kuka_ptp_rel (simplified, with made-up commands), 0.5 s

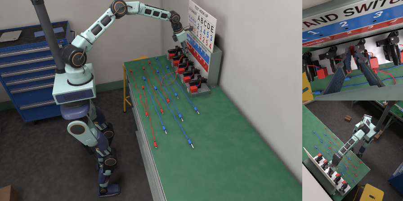R joints -31 58 -32 60 29 48 0, 748 183 1004, 35 1 -94, 3 -100 0, 12. Torso joints 428. Base. Camera 218 -1159 1772, 14 76 -64, 97 -23 -6

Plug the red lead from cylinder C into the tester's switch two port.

PTP_REL {A1 1.02, A2 1.68, A3 0.09, A4 -3.22, A5 -0.03, A6 1.33, A7 0.52}
GRIP(0.0)
